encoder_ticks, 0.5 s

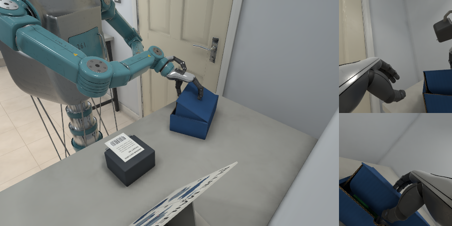R joints 70 9 -86 87 9 -81 86, 574 13 112, 32 -2 -95, 95 -4 32, 61, tips 15 7 124, 21 83 125, 4 85 125. L joints 21 46 -60 122 -49 -69 124, 485 190 125, 78 -26 -57, -61 -51 -60, 32, tips 15 -24 124, 21 -70 125, 4 -71 126. Torso joints 362. Base. Camera 678 -734 555, -20 79 -58, 96 27 3
2840,2150,1068,3033,2155,1132,3021,61,15,7,124,21,83,125,4,85,125,2285,2569,1370,3439,1491,1265,3458,32,15,-24,124,21,-70,125,4,-71,126,362,0,0,2048

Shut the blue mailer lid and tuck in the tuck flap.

2841,2125,1105,2996,2230,1103,2990,65,15,6,124,21,86,125,4,87,125,2285,2568,1370,3436,1491,1266,3459,32,15,-24,124,21,-70,126,4,-71,126,363,0,0,2048
